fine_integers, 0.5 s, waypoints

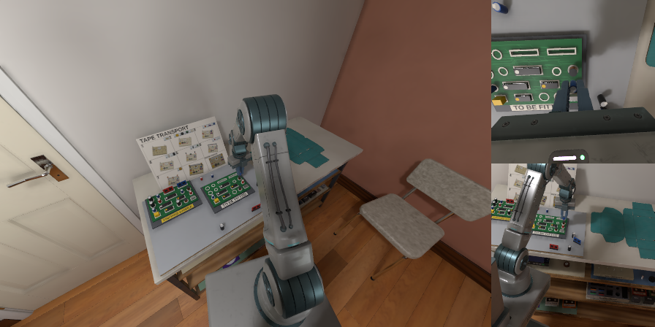R 585 -5 93, 0 0 -100, 35 -94 0, 11. Base. Camera 3 128 727, 70 -20 -69, -27 -96 0
58533,-497,9338,30877,5566,-39,1144,0,0,0

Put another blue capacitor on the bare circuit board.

58193,2931,5841,31092,4304,8,0,-5,0,-1
